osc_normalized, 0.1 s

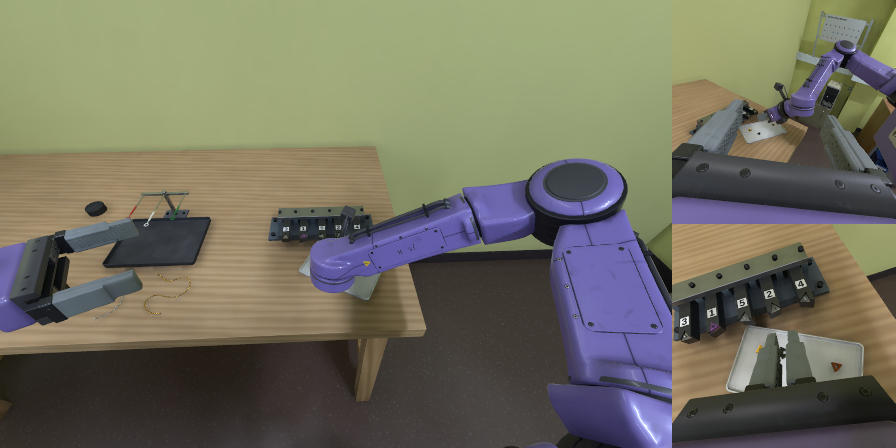R 562 -134 70, 70 -25 -67, -33 -94 0, 12. L 420 191 311, 27 -96 -7, -96 -27 3, 94. Camera 129 -18 598, 69 -16 -70, -23 -97 0

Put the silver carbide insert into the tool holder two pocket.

[0.027, 0.008, 0.000, 0.001, -0.001, -0.069, 1.00, 0.000, 0.000, 0.000, 0.000, 0.000, 0.000, -1.00]
